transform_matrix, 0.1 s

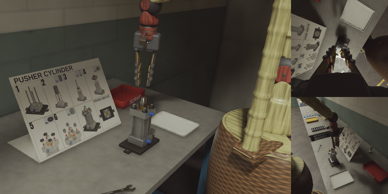R 455 219 249, 0 0 -100, -69 -72 0, 28. Base. Camera -470 909 641, 74 -56 -37, -58 -81 9
matrix: 0.723 -0.691 0.002 0.455 -0.691 -0.723 -0.001 0.219 0.002 0.000 -1.000 0.249; gripper: 0.028
base: 0.000 0.000 0.000

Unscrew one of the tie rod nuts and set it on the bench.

matrix: 0.717 -0.697 0.004 0.456 -0.697 -0.717 0.006 0.227 -0.001 -0.007 -1.000 0.248
